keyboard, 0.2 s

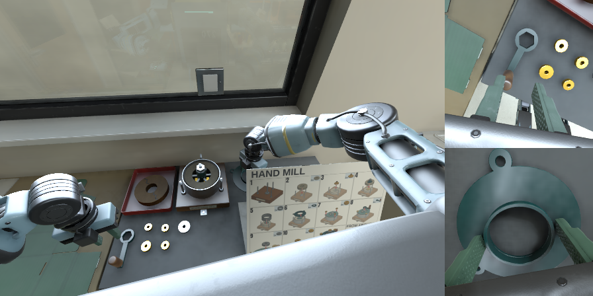R 122 619 452, 2 100 -1, 58 -2 -82, 91. L -311 506 164, 0 100 0, 94 0 35, 36. Base. Head -12 45. Camera 1436, 0 71 71, 100 0 0

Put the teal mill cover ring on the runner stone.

R> x18
